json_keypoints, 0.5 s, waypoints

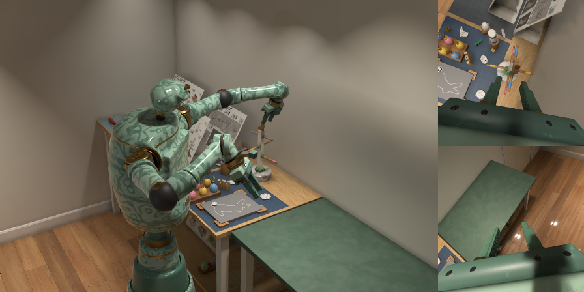R 486 -254 469, 61 -1 -80, -2 -100 -1, 46. L 396 662 360, -31 25 -91, 58 81 3, 39. Base. Camera 696 -1762 1368, -20 88 -43, 97 23 0
{"right": {"points": [413.1, -252.7, 564.0, 486.5, -220.7, 468.7, 485.2, -286.4, 468.4]}, "left": {"points": [433.3, 631.6, 469.9, 412.6, 685.9, 360.9, 378.5, 638.0, 359.4]}, "base": [0.0, 0.0, 0.000]}

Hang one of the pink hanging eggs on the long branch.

{"right": {"points": [413.1, -252.7, 564.4, 486.7, -221.1, 469.2, 485.1, -286.8, 468.9]}, "left": {"points": [441.0, 529.6, 399.6, 415.1, 593.8, 296.8, 376.7, 545.4, 294.9]}, "base": [0.1, -0.1, 0.000]}
